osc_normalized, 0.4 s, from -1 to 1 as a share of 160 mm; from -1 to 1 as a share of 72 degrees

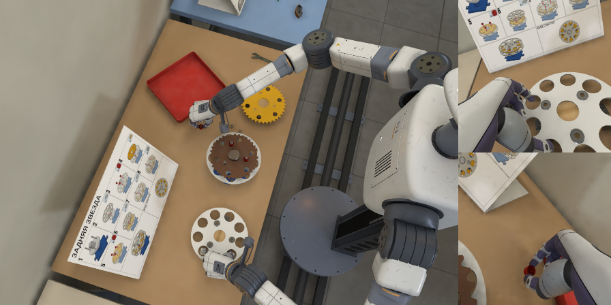R 670 -91 58, -1 0 -100, 96 29 -1, 5, tips 15 33 124, 16 61 126, 7 44 67, -10 41 59, -22 40 54. L 472 325 55, 5 -33 -94, -99 -16 0, 48, tips 15 -3 125, 15 -90 126, 6 -43 74, -10 -40 66, -22 -39 60. Base. Camera 446 436 1321, 7 -34 -94, -95 -30 4

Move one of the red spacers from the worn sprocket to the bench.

[0.000, -0.001, -0.217, -0.004, -0.002, 0.001, 1.00, 0.005, -0.007, 0.003, 0.000, 0.000, 0.000, 0.000, 0.000, 0.000, 0.000, 0.000, 0.000, 0.000, 0.000, 0.000, 0.000, 0.000, 0.000, 0.000, 0.000, 0.000, -0.01, 0.000, 0.000, 0.000, 0.000, 0.000, 0.000, 0.000, 0.000, 0.000, 0.000, 0.000, 0.000, 0.000, 0.000, 0.000, 0.000, 0.000, 0.000]
